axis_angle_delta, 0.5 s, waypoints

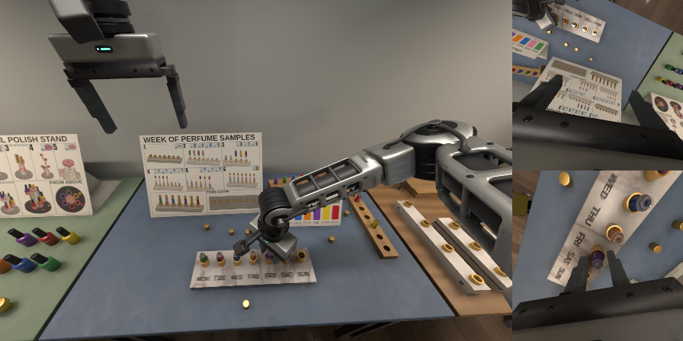R 328 -85 69, 0 0 -100, 78 62 0, 32. L 432 131 422, 0 0 -100, 0 100 0, 110. Base. Camera 124 -13 550, 76 -12 -64, -16 -99 0

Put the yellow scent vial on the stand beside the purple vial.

right position: 0.1 -0.5 2.8; rotation: 0.75 0.14 -0.65 0.3
left position: 0.0 0.0 0.0; rotation: 0.11 0.99 0.12 0.1
base: 0.0 0.0 0.0
